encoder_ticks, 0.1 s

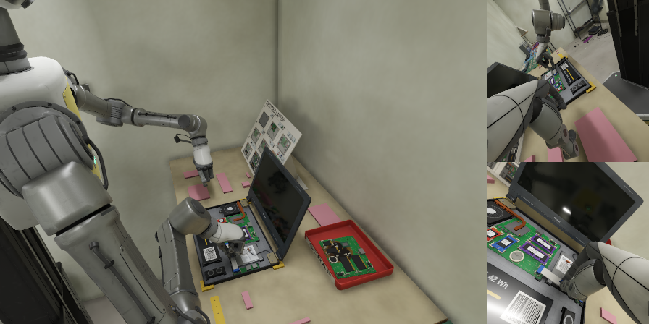R joints 12 34 -71 120 -16 -92 90, 410 -127 881, 0 -1 -100, 97 -24 0, 0, tips 17 43 133, 18 54 135, 7 48 68, -11 47 60. L joints 24 54 -43 111 87 -68 -61, 474 233 922, 0 0 -100, 22 98 0, 29, tips 15 -19 122, 16 -82 123, 7 -47 80, -11 -43 71. Torso joints 908. Base. Camera 153 -720 1602, 40 75 -52, 86 -50 -6
2184,2429,1241,3413,1869,1005,3070,0,17,43,133,18,54,135,7,48,68,-11,47,60,2322,2660,1562,3306,3039,1272,1349,29,15,-19,122,16,-82,123,7,-47,80,-11,-43,71,908,0,0,2048

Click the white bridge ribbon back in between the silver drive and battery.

2185,2431,1242,3417,1872,1004,3067,0,21,74,118,25,23,117,7,48,68,-11,46,60,2322,2660,1562,3305,3038,1273,1348,30,14,-20,122,16,-82,123,7,-47,80,-11,-43,71,908,0,0,2048
